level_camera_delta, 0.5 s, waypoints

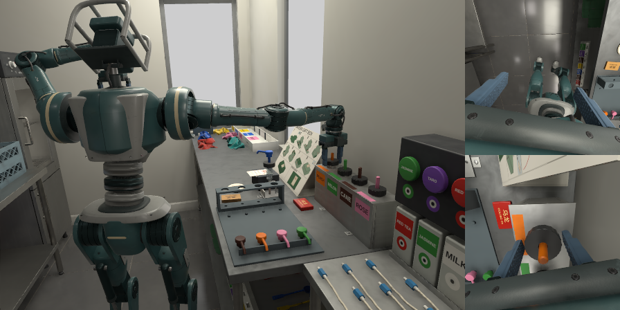R 401 404 1217, -1 100 0, 93 1 37, 64. L -513 108 1335, 0 100 0, 100 0 -8, 110. Base. Camera 595, -1 28 96, 100 5 0

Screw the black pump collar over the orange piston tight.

R500499500500500500485 B500500500
